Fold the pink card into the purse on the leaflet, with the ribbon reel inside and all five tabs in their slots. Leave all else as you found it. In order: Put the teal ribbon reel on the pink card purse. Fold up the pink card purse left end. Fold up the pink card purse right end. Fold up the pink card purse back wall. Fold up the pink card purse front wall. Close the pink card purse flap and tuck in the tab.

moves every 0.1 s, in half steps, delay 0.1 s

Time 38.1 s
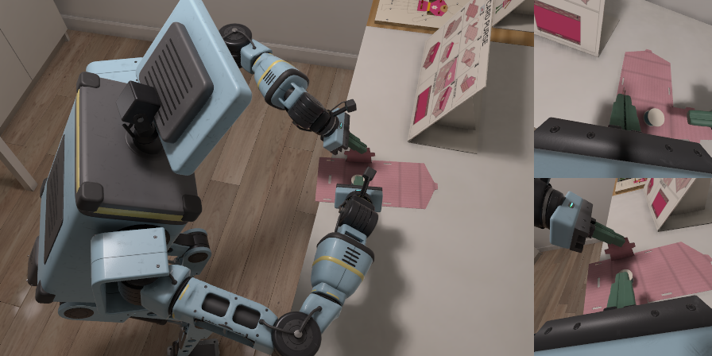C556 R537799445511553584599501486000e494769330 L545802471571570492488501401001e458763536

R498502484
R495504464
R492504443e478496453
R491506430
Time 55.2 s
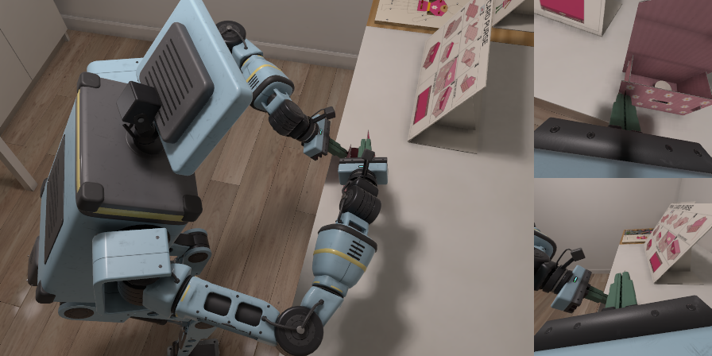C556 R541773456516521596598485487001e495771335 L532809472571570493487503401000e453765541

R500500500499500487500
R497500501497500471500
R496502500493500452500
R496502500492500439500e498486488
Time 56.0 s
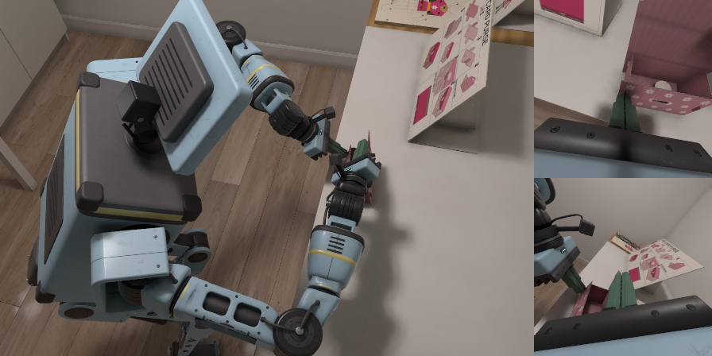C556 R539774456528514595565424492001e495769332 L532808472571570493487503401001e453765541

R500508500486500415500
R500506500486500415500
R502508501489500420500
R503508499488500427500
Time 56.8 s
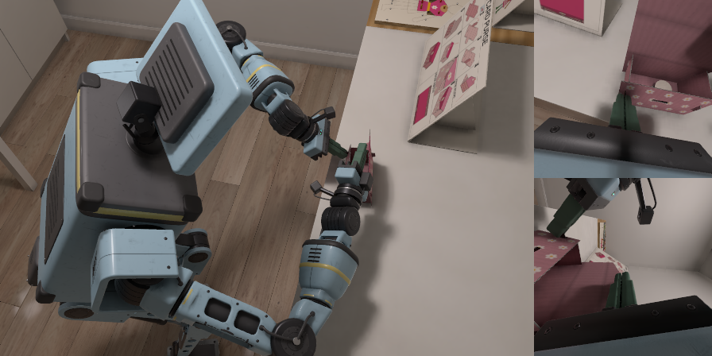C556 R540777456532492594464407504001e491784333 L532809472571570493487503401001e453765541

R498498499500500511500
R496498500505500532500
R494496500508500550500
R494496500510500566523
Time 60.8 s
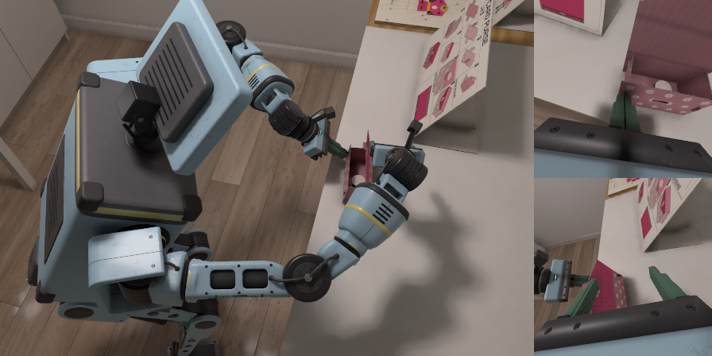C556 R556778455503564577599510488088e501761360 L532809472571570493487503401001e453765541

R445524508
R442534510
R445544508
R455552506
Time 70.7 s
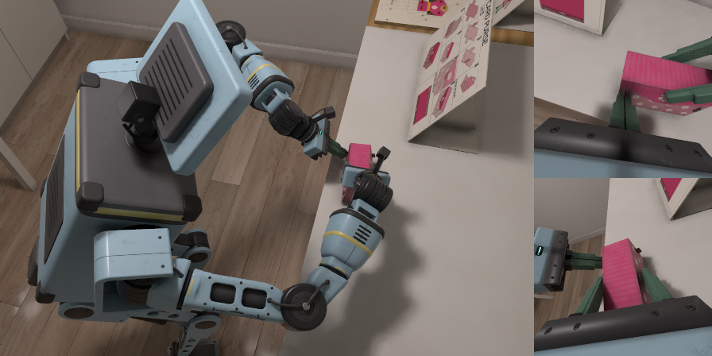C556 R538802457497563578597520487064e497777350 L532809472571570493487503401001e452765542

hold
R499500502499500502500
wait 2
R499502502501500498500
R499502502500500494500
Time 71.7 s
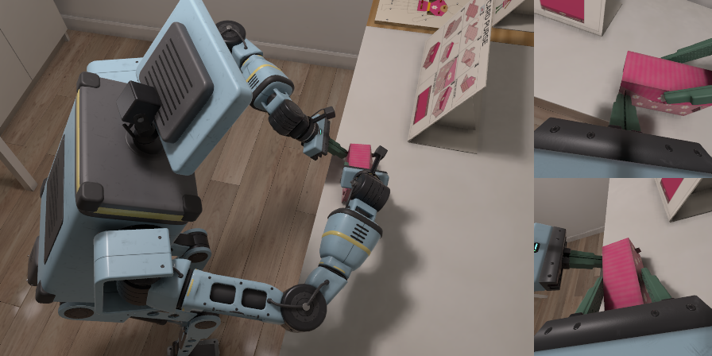C556 R538803457500564577598515488063e497776349 L532809472571570493487503401001e452765542

hold
R500502500
R500502500501500498506
hold
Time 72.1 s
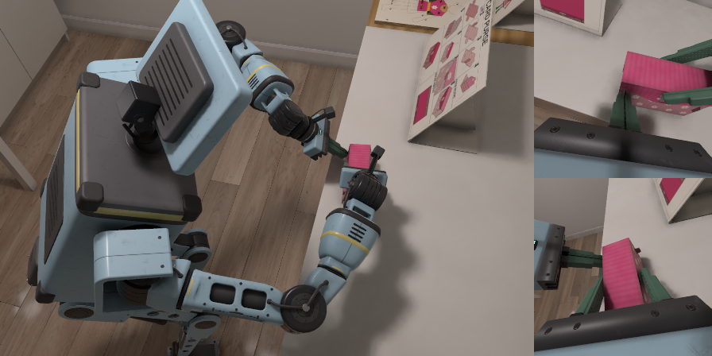C556 R538803457502564577598512487062e497776349 L532809472571570493487503401001e452765541

hold
hold
R500502500497500492504
R500504500497500486500
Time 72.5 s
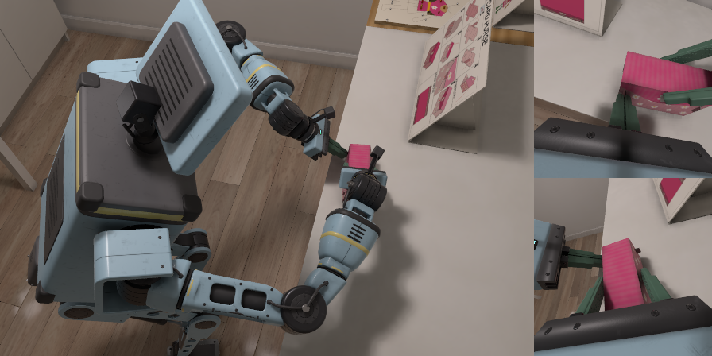C556 R538803457503564577599511487062e497776348 L532809472571570493487503401001e452765541

R500506500497500481500
R500506500497500481500
R500504500496500488500
R500506500498498495528 L500500500500500500530
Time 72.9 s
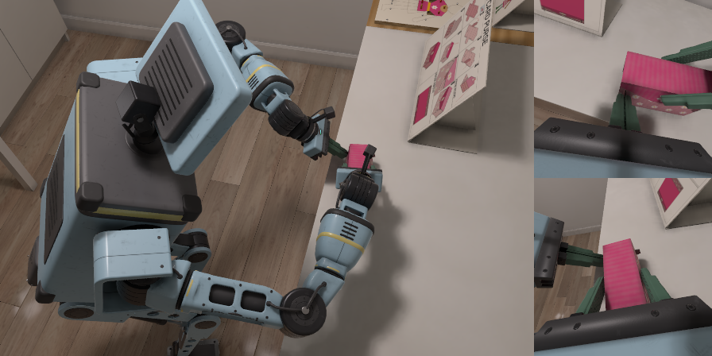C556 R538803457510564576599500487061e497776347 L532809472572569493487503401001e452765542

hold
R502502501499500497500
hold
R500498500
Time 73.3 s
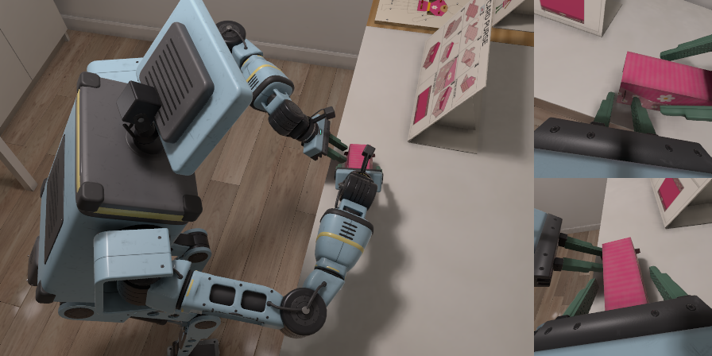C556 R538804457511565576599499487090e497776347 L532809472572569493487503401030e452765542

hold
R501498498 L498498499
R498484493 L491492501497500501500
R498466488502500501500 L481482505
R496448477501500503500 L467468508497500501500
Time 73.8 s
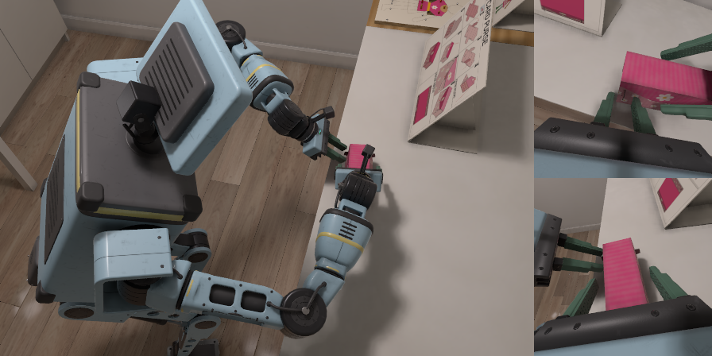C556 R538802456511565576599498487090e497775346 L531808472571570492487502401030e452765542

R492438467e502462468 L460460510
R486440449501500503500e494466450 L455454517498498499500
R478452435 L454452525
R475462432 L458456524
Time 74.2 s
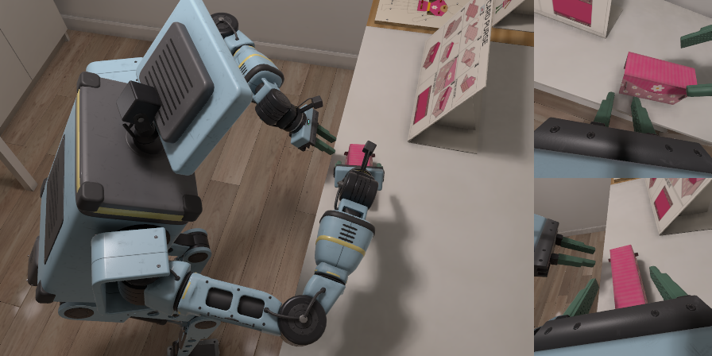C556 R536790449510564576599500487090e497769338 L523799475572569492488501401030e447761547

R476468437 L465462523e470474527
R482476448 L473470519e474474522
R486482458 L479476515
R489488472 L486484509
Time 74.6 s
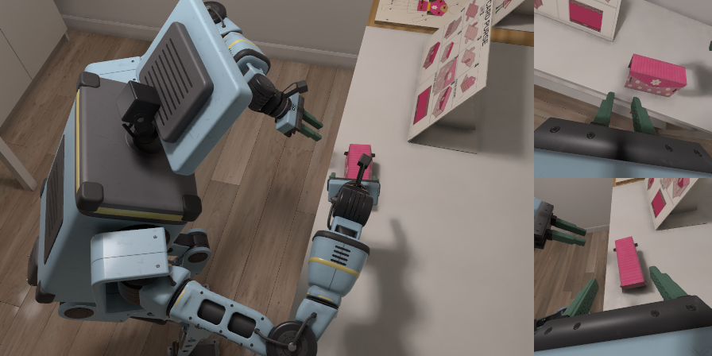C556 R532783435510564576599500487090e492766325 L515791479572569492488500401030e440756553

R494492483 L491490505
R497496492 L497496503
hold
L500500500
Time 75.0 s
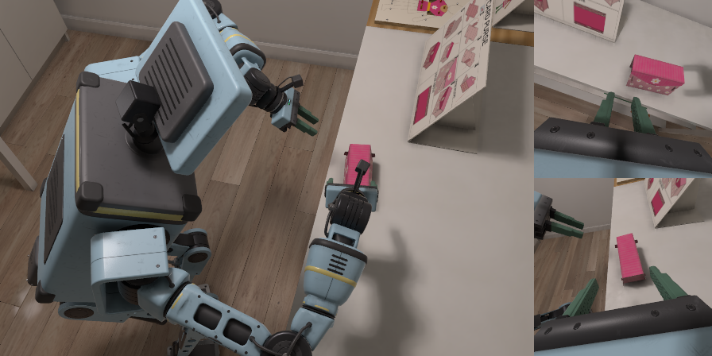C556 R530781430510564576599500487090e491765322 L512788481571569492488500401030e438755554

hold
hold
hold
hold
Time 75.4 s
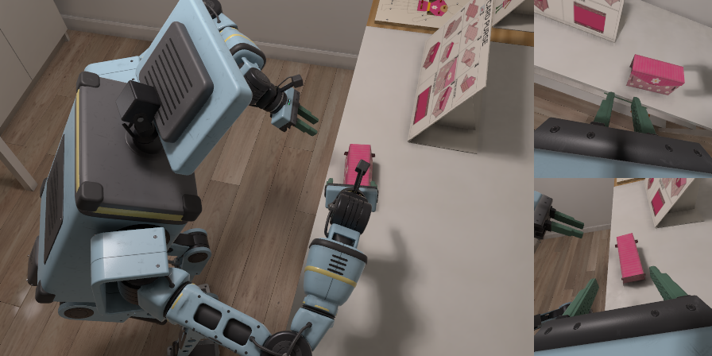C556 R530781430510564576599500487090e491765322 L512788481571570492488500401030e438754554

hold
hold
hold
hold
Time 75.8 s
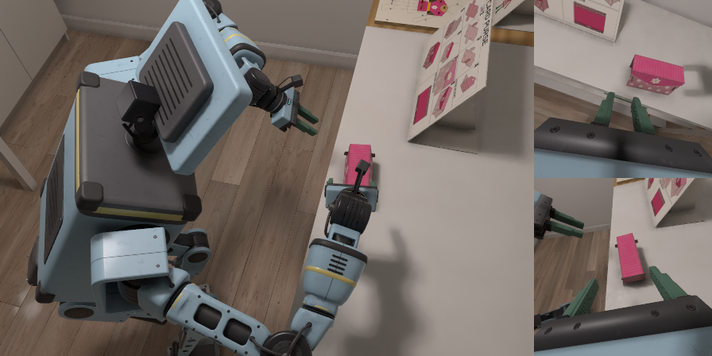C556 R530781430510564576599500487090e491765322 L512788481571569492488500401030e438754554

done
